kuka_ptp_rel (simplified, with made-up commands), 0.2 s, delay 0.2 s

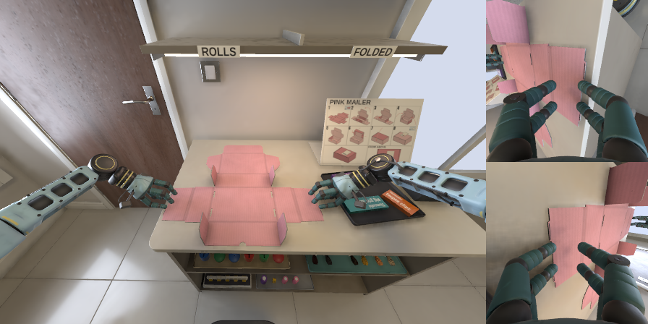R joints 95 64 -118 81 -36 63 84, 494 -274 28, 0 69 -73, 0 73 69, 30, tips 19 -23 131, 19 23 131, -19 23 131, -19 -23 131. L joints 53 64 -60 81 119 -76 -85, 494 275 28, 0 -69 -72, 0 72 -69, 30, tips 19 23 131, 19 -23 131, -19 -23 131, -19 23 131. Torso joints 617. Base. Head 0 41. Camera 137 0 525, 75 0 -66, 0 -100 0

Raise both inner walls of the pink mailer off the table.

R: PTP_REL {A1 0.74, A2 1.18, A3 1.35, A4 0.91, A5 1.79, A6 1.71, A7 0.47}
R: GRIP(30.7)
L: PTP_REL {A1 0.10, A2 0.63, A3 1.59, A4 0.84, A5 2.78, A6 -1.14, A7 0.61}
L: GRIP(30.3)
